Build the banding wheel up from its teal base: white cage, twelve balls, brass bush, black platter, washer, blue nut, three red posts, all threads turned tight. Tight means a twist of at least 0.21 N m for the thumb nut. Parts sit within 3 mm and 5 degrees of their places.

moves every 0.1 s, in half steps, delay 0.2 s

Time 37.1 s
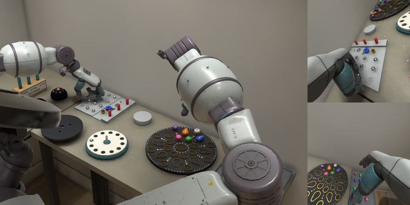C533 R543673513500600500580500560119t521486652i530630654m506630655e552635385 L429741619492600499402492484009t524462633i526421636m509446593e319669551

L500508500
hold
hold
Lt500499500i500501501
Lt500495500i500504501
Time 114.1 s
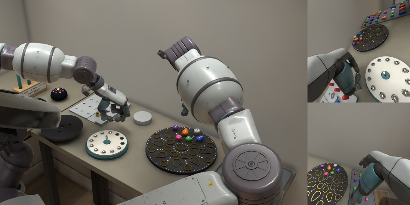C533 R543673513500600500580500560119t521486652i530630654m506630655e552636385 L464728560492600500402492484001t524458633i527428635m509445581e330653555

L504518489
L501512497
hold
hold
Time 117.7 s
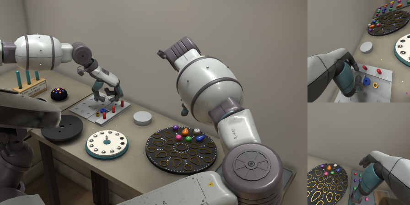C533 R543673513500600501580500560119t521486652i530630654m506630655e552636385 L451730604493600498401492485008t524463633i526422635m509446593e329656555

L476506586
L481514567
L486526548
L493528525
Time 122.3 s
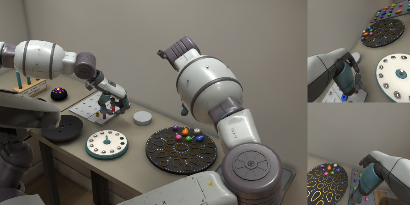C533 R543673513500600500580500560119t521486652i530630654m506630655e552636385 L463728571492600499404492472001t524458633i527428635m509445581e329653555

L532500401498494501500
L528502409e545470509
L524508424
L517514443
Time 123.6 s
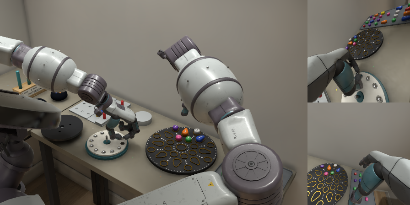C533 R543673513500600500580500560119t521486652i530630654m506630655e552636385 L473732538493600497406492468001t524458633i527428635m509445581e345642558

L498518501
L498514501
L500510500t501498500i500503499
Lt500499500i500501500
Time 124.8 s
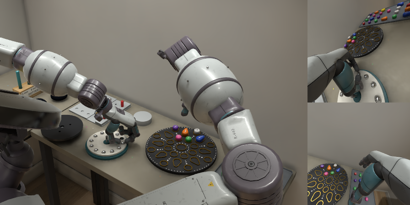C533 R543673513500600500580500560119t521486652i530630654m506630655e552636385 L473737539493600497406492467005t524460633i527424636m509445584e346644558

L500498500
L500488500
L499476503
L495464519
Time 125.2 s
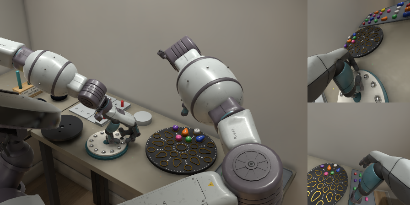C533 R543673513500600500580500560119t521486652i530630654m506630655e552636385 L473737539493600497406492467008t524462633i526422636m509446592e346644558

L490462542500502500500
L483476571500504500500
L477494593500506500500e460530493
L474502601500506500500e463536494
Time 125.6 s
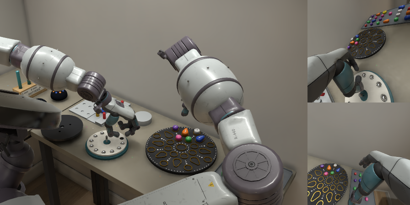C533 R543673513500600501580500560119t521486652i530630654m506630655e552636385 L472730543493600498406492468008t524462633i526422636m509446592e342643557

L474502602500506500500e467530495
L474502602501506502500e479520496
L474502602501508502500e486514497
L476502602500508500500e491516499
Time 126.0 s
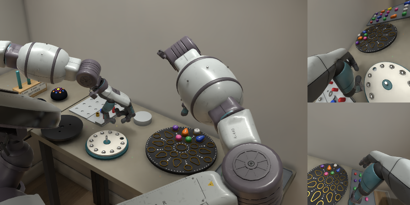C533 R543673513500600501580500560119t521486652i530630654m506630655e552636385 L466730564493600498404492472008t524463633i526422636m509446592e333650556

L474502602502506499500e498510501
L474502602502506499500e505502502
L475500600502506499500e511500504
L475502600503506501500e516500506
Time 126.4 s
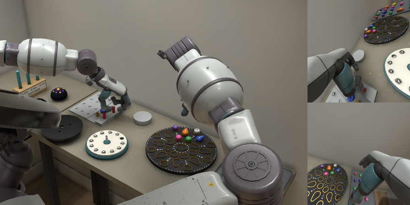C533 R543673513500600501580500560119t521486652i530630654m506630655e552636385 L461730587492600498403492477008t524462633i526422636m509446592e331653555

L475502600503506501500e524500509
L477504593501506502500
L481506582500504500500
L486516563
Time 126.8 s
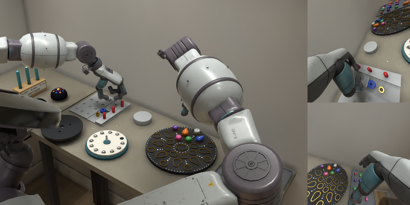C533 R543673513500600501580500560119t521486652i530630654m506630655e552636385 L455731608492600498402492482008t524463633i526422636m509446592e335653557

L489526544
L494526522503500501500
L499522507
L500512500
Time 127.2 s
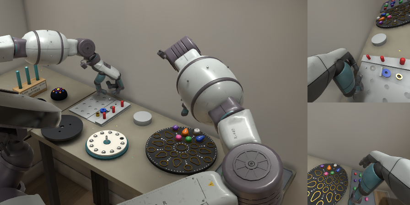C533 R543673513500600500580500560119t521486652i530630654m506630655e552636385 L451734623492600498402492484008t524462633i526422636m509446592e340654559

hold
hold
L500510496
L503518492
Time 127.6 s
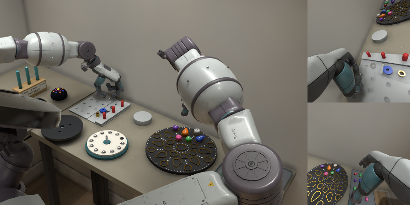C533 R543673513500600500580500560119t521486652i530630654m506630655e552636385 L451737624492600499402492484008t524463633i526422636m509446592e341654559

L504522494
L503520497
L501516497
L500510500
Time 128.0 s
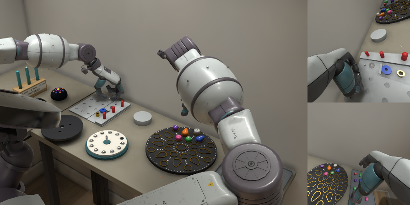C533 R543673513500600500580500560119t521486652i530630654m506630655e552636385 L451740623492600499402492484008t524462633i526422636m509446592e342655559

L500506500i500499500
hold
hold
Lt500496500i500503501
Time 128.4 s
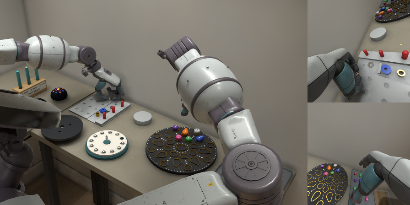C533 R543673513500600501580500560119t521486652i530630654m506630655e552636385 L452742622492600499402492484008t524463633i526422635m509446592e342655560

Lt500495500i500504501
hold
Lt500497500i500504500
Lt500497500
Lt500502500i500500501
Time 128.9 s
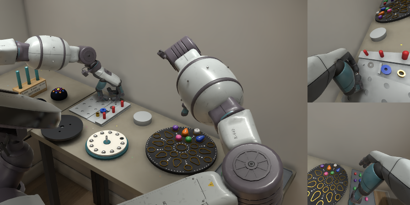C533 R543673513500600500580500560119t521486652i530630654m506630655e552636385 L452742622492600499402492484003t524459633i527425635m509446592e342655560

Lt500500499i500501500m500500498
Lt500499499i500502499m500501496
L497504499t501497499i501504499
L497502499m500500496
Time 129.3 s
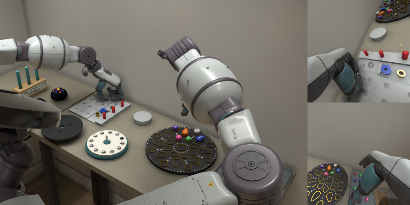C533 R543673513500600501580500560119t521486652i530630654m506630655e552636385 L452742622492600499402492484002t524459633i527427635m509446592e342655560

L498496501m500500496
L498492501t500497499m500500496
L500484500m500500496
L500474500i500504498m500500497
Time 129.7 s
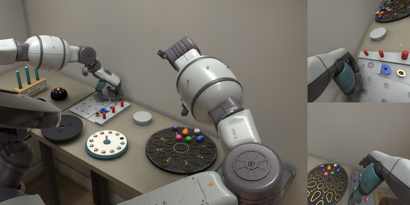C533 R543673513500600500580500560119t521486652i530630654m506630655e552636385 L452742622492600499402492484000t524458633i527428635m509447588e342655559

L501458493500502500500m500499497
L503440481500504500500
L511444456500504500500
L520466424500506500500m500499499
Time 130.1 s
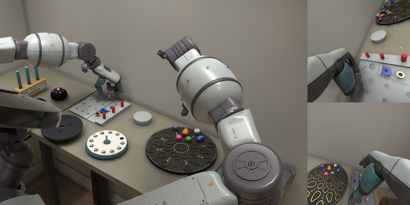C533 R543673513500600500580500560119t521486652i530630654m506630655e552636385 L452736622492600499402492485000t524458633i527428635m509446583e340654559

L525488402500508500500
L527500395500508500500
L527502395498506501500
L527500397498506501500
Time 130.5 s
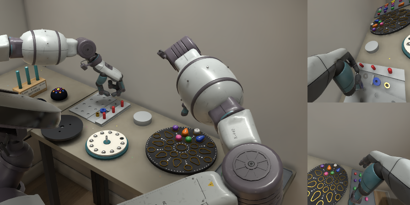C533 R543673513500600500580500560119t521486652i530630654m506630655e552636385 L456728607492600500401492489001t524458633i527428635m509445581e335652557

L527500395498506501500e495500498
L527502395497508499500e500502500
L527502395497508499500
L527502395498506501500
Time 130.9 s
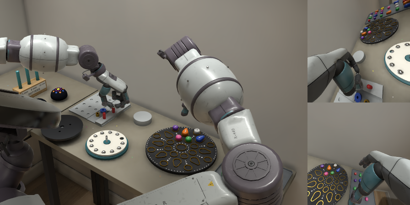C533 R543673513500600500580500560119t521486652i530630654m506630655e552636385 L462728584492600501401492494001t524458633i527428635m509445581e333652556

L526500399500506500500
L525500406499506498500
L520504420497506499500
L516510436
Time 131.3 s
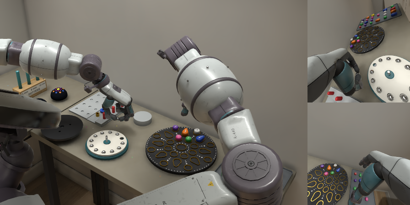C533 R543673513500600500580500560119t521486652i530630654m506630655e552636385 L468728562492600501400492499001t524458633i527428635m509445581e336648556

L510516458
L507520480e511502504
L501516493e502512504
Le498506501
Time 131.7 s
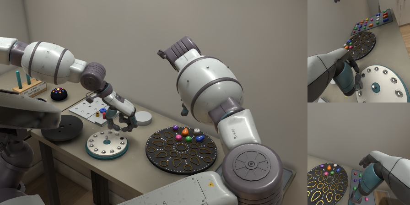C533 R543673513500600500580500560119t521486652i530630654m506630655e552636385 L472730548492600501400492501001t524458633i527428635m509445581e340645557

hold
hold
hold
L500510500
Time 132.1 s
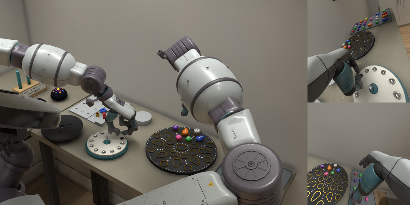C533 R543673513500600500580500560119t521486652i530630654m506630655e552636385 L472732547492600500400492501001t524458633i527428635m509445581e341646557

L500518500
L500520500500502500500
L500518500
L500514500
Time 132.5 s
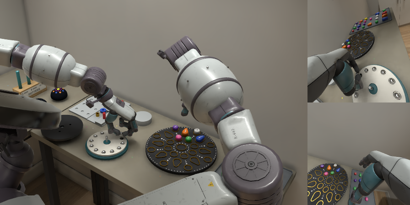C533 R543673513500600500580500560119t521486652i530630654m506630655e552636385 L472734547492600500400492501001t524458633i527428635m509445581e341646558

L500510500t500498499i501503498
Lt500499500i500501500
L500502500t500501500i500499500
hold
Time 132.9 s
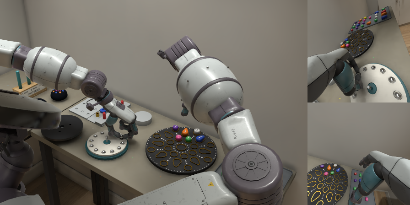C533 R543673513500600500580500560119t521486652i530630654m506630655e552636385 L472737547492600500400492502001t524458633i527428635m509445581e342647558

Lt500501500i500499500
Lt500503500i499496500m500501503
Lt500504500i499494500m500500507
Lm500501509
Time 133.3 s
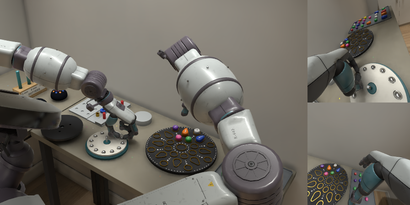C533 R543673513500600500580500560119t521486652i530630654m506630655e552636385 L472738547492600500400492502002t524459633i527427635m509445581e342647558

Lm500500507
Lm500500505
L500498500
L500488500m500500502
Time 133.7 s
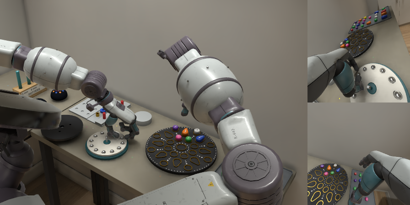C533 R543673513500600500580500560119t521486652i530630654m506630655e552636385 L472737547492600500400492502008t524462633i526421636m509446590e342647558

L497476503
L486464519501500497500
L474460540500498496500t500501500i500499500
L458472564499496494500
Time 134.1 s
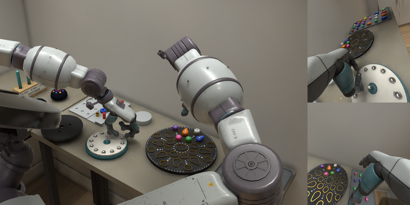C533 R543673513500600500580500560119t521486652i530630654m506630655e552636385 L472736547492600500400492502009t524463633i526421636m509446592e341646558

L446490582501494491500
L440500593501494491500
L440500593501494491500
L442498593501494491500
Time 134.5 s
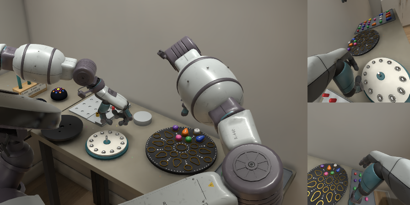C533 R543673513500600501580500560119t521486652i530630654m506630655e552636385 L463729560498600501400498499010t524463633i526420636m509446593e327655554

L441500591501494491500
L446500586501496493500
L451506578501496493500
L464516557
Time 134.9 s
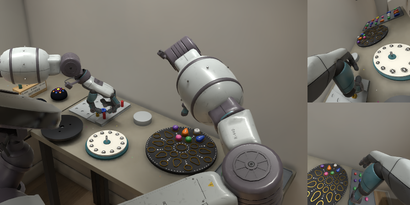C533 R543673513500600501580500560119t521486652i530630654m506630655e552636385 L451729580505600500400505495010t524463633i526420636m509446593e314670548

L476528536
L491528519
L497524508
L500514500500498500500
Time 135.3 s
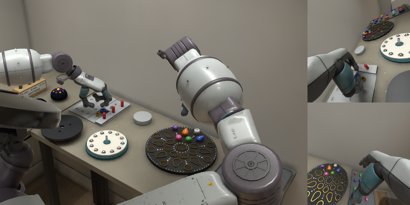C533 R543673513500600501580500560119t521486652i530630654m506630655e552636385 L443731592509600500401509494010t524463633i526420636m509446593e310676546

hold
hold
hold
hold
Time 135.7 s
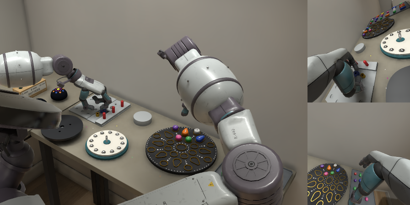C533 R543673513500600500580500560119t521486652i530630654m506630655e552636385 L442736593509600501401509493010t524463633i526420636m509446593e310676546

hold
Le501494502
hold
hold
hold
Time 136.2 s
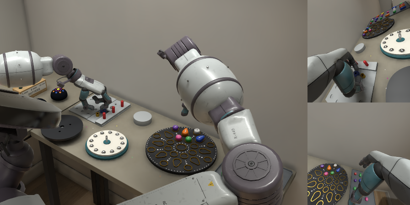C533 R543673513500600500580500560119t521486652i530630654m506630655e552636385 L442736593508600501401508493010t524463633i526420636m509446593e310675546

hold
Le499496503
hold
hold
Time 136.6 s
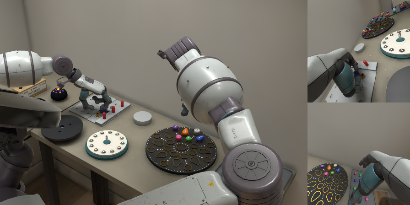C533 R543673513500600500580500560119t521486652i530630654m506630655e552636385 L442736593508600501401509493010t524463633i526420636m509446593e310675546

hold
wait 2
L500506496
L501514493
L501520493
